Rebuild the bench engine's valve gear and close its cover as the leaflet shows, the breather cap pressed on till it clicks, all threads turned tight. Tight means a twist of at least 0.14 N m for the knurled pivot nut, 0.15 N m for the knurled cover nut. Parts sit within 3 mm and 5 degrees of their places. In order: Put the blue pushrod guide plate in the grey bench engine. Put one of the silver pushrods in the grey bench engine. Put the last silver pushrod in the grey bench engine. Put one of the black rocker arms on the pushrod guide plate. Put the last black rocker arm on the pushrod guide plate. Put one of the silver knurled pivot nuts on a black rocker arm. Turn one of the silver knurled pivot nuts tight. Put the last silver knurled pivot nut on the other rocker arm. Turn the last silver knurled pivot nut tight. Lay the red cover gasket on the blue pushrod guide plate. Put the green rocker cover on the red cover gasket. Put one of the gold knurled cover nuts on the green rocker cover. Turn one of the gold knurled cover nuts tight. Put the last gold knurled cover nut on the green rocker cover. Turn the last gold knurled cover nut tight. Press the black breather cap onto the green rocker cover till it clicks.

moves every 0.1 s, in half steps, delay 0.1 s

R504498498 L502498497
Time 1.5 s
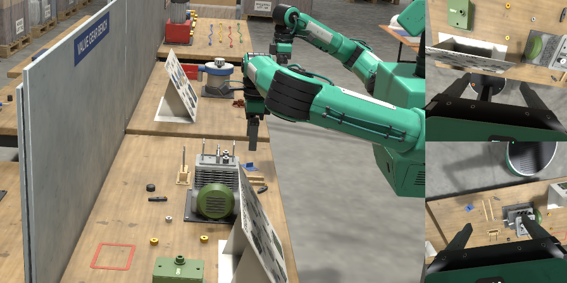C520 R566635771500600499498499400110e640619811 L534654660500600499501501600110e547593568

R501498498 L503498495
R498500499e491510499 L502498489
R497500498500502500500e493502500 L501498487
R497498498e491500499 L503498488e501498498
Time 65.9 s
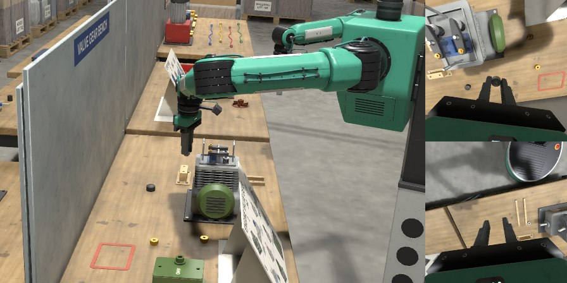C520 R574662827501600498493498400028e657598869 L490681714500600500470500405020e507600627

L556406556498410499500e489464542
L574442576499408497500e485476570
L583486583499410497500
L578526580500410500500
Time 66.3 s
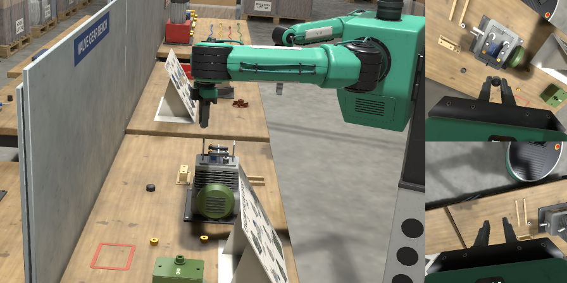C520 R574661827501600498493498400028e657598869 L504665729501600499538499408020e504592635

L561548561500424500500
L538546534501448498500
L518532513501470498500
L506514501502486501500
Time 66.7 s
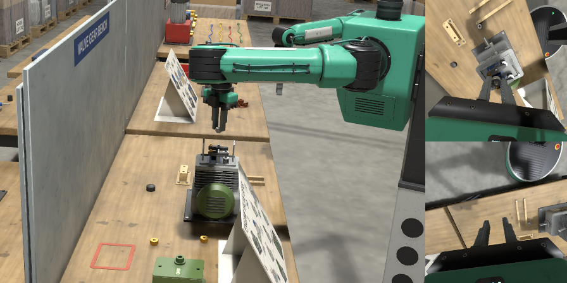C520 R574662827501600498493498400028e657597869 L515674741501600499577499437020e503597650

hold
hold
hold
L499518497
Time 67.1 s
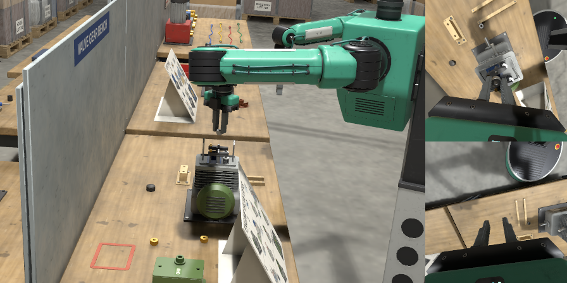C520 R574662827501600498493498400028e657597869 L515675741500600500580500439020e503599651

L500538496
L500538496
L500526496
L501518498e500508507
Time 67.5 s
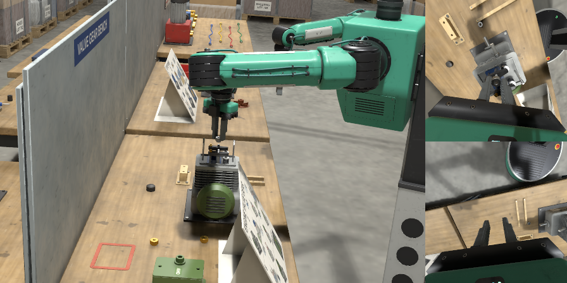C520 R574662827501600498493498400028e657597869 L515682740500600499580499439020e503602652

L501516498e500504504
hold
L499502497
hold
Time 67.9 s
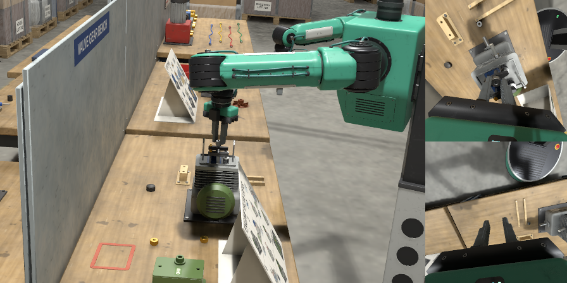C520 R574662827501600498493498400028e657598869 L515685740500600499579499439020e503603652

hold
L498502496500528500500
L498502496500560500500
L498502496500584500500
L498502496502602501500e500492504
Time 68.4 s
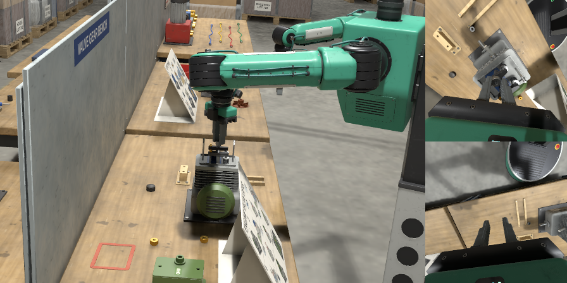C520 R574662827501600498493498400028e657598869 L515685740501600499558499418020e503603653

L498502496502610501500
L498502496502610501500
L498502496502610501500e499490509
L498502496502612501500
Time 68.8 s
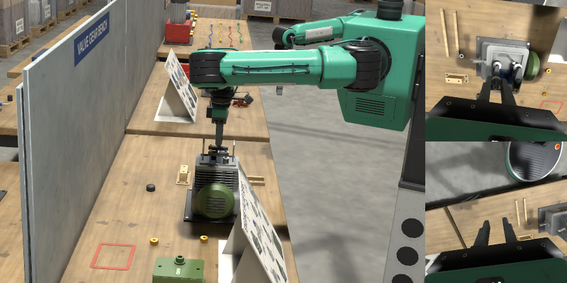C520 R574662827501600498493498400028e657598869 L515685740501600499479499402020e503601653

L498502496502612501500
L497502498502610501500
L497502498503612499500e500492504
L497502498503612499500
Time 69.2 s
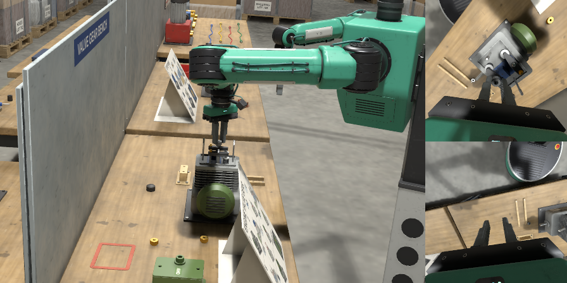C520 R574662827501600498493498400028e657598869 L515685740501600499413500451020e503599654

L497502498502612501500
L497502498502610501500
L497502498503610499500e500492504
L497502498503612499500
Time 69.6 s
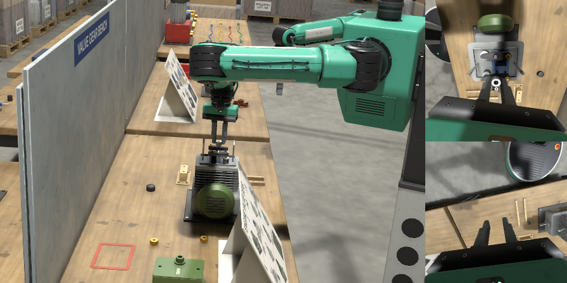C520 R574662827501600498493498400028e657598869 L515685740501600499406501533021e502597655

L497502498502612501500
L498502499502612501500
L498502499502610501500e500494504
L498502499503610502500
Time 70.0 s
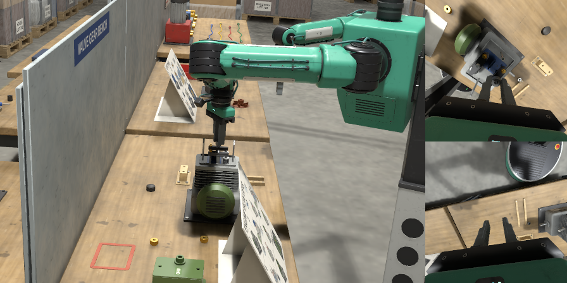C520 R574662827501600498493498400028e657598869 L515685740501600499462502593020e502596655

L498502499504612500500
L498502499503612499500e499498502
L499502497502612501500
L499502497502612501500
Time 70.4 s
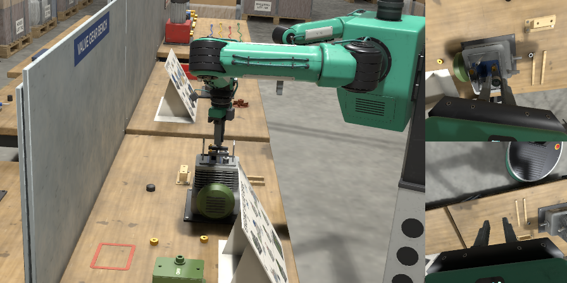C520 R574662827501600498493498400028e657598869 L515685740501600499544500590020e502594656

L499502497502610501500e500496500
L499502497502608501500
L499502497503594499500
L499502497503572499510
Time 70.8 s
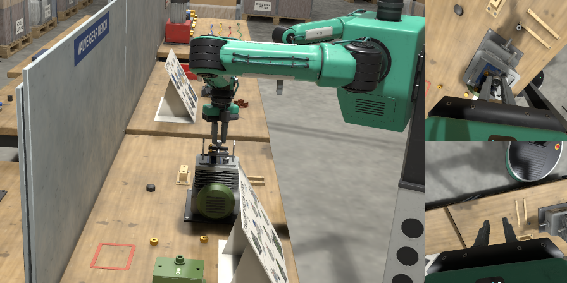C520 R574662827501600498493498400028e657598869 L515685740501600499596500529020e502593656

L499502497502540501508
L499500497500514500500
hold
L502496497500494500500e500496507
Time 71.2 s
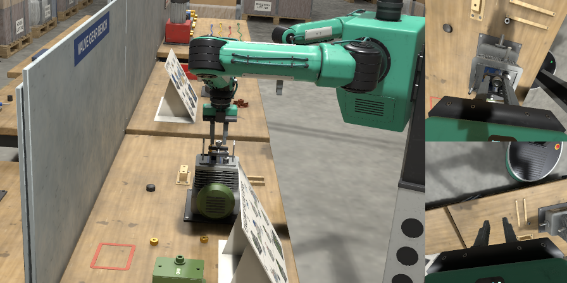C520 R574662827501600498493498400028e657598869 L515685741501600499600499504029e502594656

L502498497500470500500e500496500
Re497500501 L501498498500442500500
L501498498500414500500
L501496498500394500500
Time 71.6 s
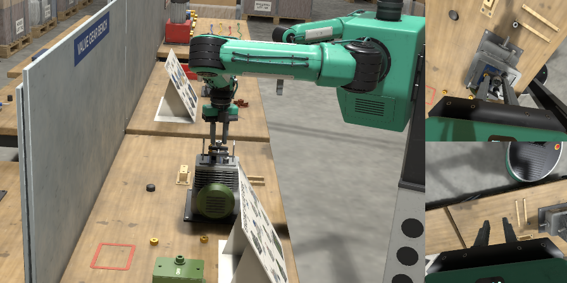C520 R574661827501600498493498400028e657598869 L515685741501600499594500535029e502593657

L503500495500388500500
L500498496500386500500
L501498498500386500500
L501498498500386500500e499506502
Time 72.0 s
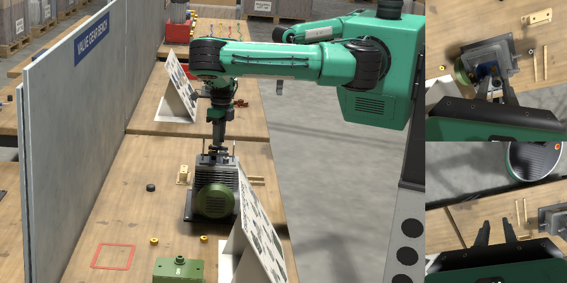C520 R574662827501600498493498400028e657597869 L515685740501600499534500594029e502594656

L501498498498386499500
L501498498498384499500
L501498498500386500500
L502500497500386500500e500506500
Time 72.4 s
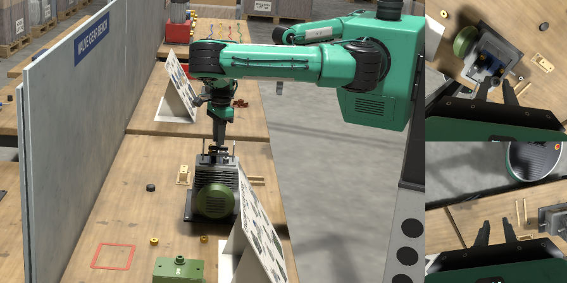C520 R574662827501600498493498400028e657598869 L515685741501600499449501586029e502595656

L502500497500386500500
L501498498500386500500
L502498497500386500500
L500498496500386500500e501506503
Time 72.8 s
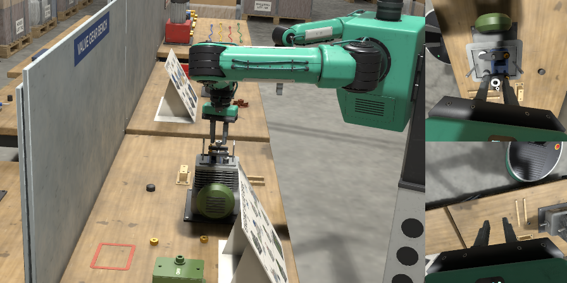C520 R574662827501600498493498400028e657598869 L515685741501600500401501516029e502597655

L500498496498386499500
L501498498498386499500
L501500498500384500500
L501500498500386500500e501508503
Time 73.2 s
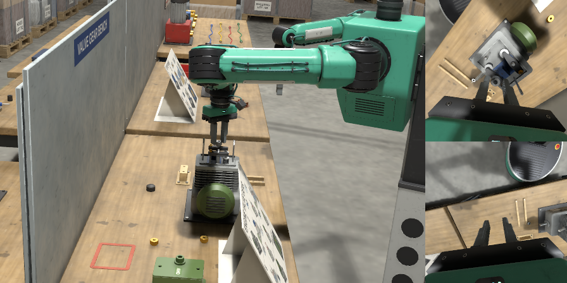C520 R574662827501600498493498400028e657598869 L515685741501600499424500435029e503599654

L500498496498386499500
L500498496497386501500
L502498497499386502500
L503498499500386500500e501510503
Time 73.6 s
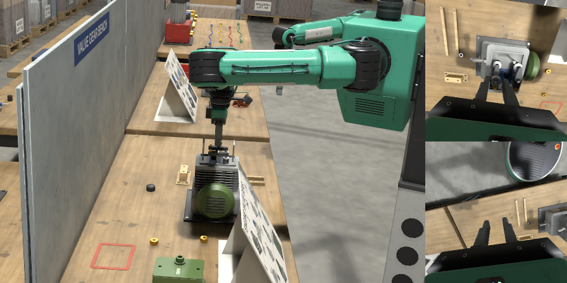C520 R574662827501600498493498400028e657598869 L515685740501600499502499400029e503601653

L501500498500386500500
L499498497498388499500
L500498496498406499500
L501498498500428500471
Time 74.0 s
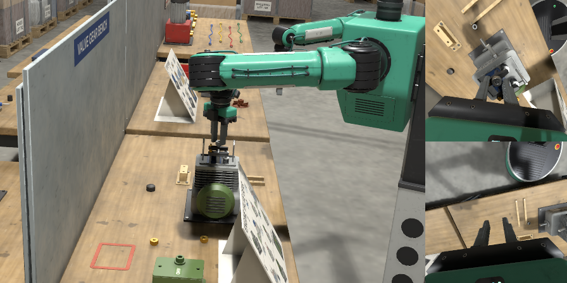C520 R574662827501600498493498400028e657598869 L515685740501600499576499435029e503603653

L503500499500460500500
L498500499502486501500
hold
hold
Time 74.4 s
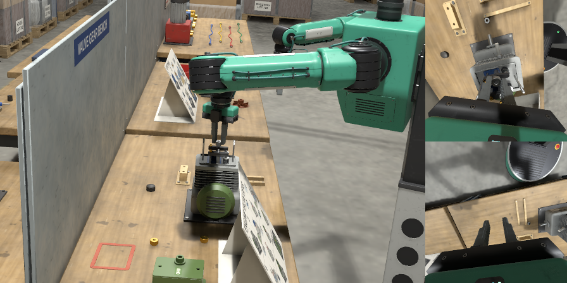C520 R574662827501600498493498400028e657598869 L515685740501600499590499457020e503605652

hold
L498500499500530500500e499488506
L498500499502562501500
L498500499502590501500
L498500499502608501500
